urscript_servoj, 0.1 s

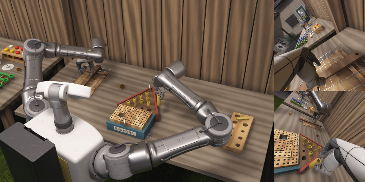R joints 82 58 -58 117 93 -63 13, 597 -54 147, 1 2 -100, 40 91 2, 6, tips 16 34 134, 17 65 135, 7 49 68, -11 46 60. L joints 94 74 -97 101 86 -106 151, 614 483 70, 0 0 -100, 33 -94 0, 25, tips 14 -22 134, 17 -79 136, 6 -47 80, -11 -44 71. Torso joints 582. Base. Camera -511 -834 1188, 62 51 -60, 61 -79 -4
servoj([1.4325, 1.0052, -1.0139, 2.0403, 1.6194, -1.0908, 0.2243]) # right
rq_move(239) # right
set_thumb([0.016, 0.034, 0.134]) # right
set_index([0.017, 0.065, 0.135]) # right
set_middle([0.007, 0.049, 0.068]) # right
set_ring([-0.011, 0.046, 0.060]) # right
servoj([1.6331, 1.2971, -1.6968, 1.7641, 1.4998, -1.8551, 2.6308]) # left
rq_move(193) # left
set_thumb([0.014, -0.022, 0.134]) # left
set_index([0.017, -0.079, 0.136]) # left
set_middle([0.006, -0.047, 0.080]) # left
set_ring([-0.011, -0.044, 0.071]) # left
set_torso([0.582])
set_base([0.000, 0.000, 0.0000])

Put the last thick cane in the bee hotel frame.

servoj([1.4360, 0.9469, -1.0417, 2.0797, 1.5938, -1.0602, 0.2378]) # right
rq_move(255) # right
set_thumb([0.020, 0.069, 0.119]) # right
set_index([0.024, 0.032, 0.119]) # right
set_ring([-0.011, 0.046, 0.061]) # right
servoj([1.6313, 1.2969, -1.6972, 1.7649, 1.4990, -1.8531, 2.6321]) # left
rq_move(192) # left
set_thumb([0.014, -0.022, 0.135]) # left
set_index([0.017, -0.080, 0.136]) # left
set_torso([0.584])
